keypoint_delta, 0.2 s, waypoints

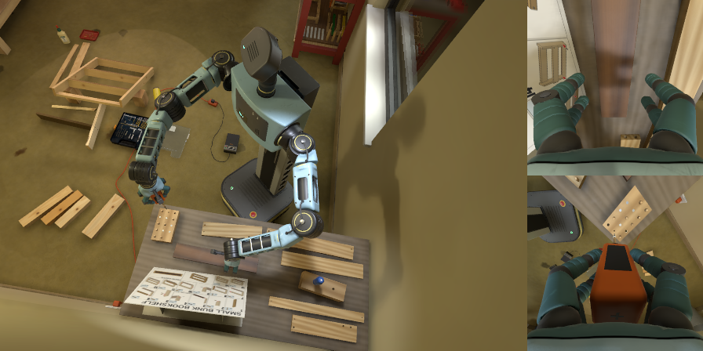R -331 1166 417, -2 100 0, -81 -2 -59, 34, tips 19 -23 130, 19 27 131, -19 24 131, -19 -25 131. L -21 1370 200, 0 100 1, 16 -1 99, 80, tips 19 48 131, 19 -48 131, -19 -48 131, -19 48 131. Base. Camera 1441, 7 91 40, 100 -8 0

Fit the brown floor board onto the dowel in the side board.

R498499500492499492515500509t499538480i503444448m503446452r503555449 L500511500501501503498500494t500500500i500500500m500500500r500500500 B500500500
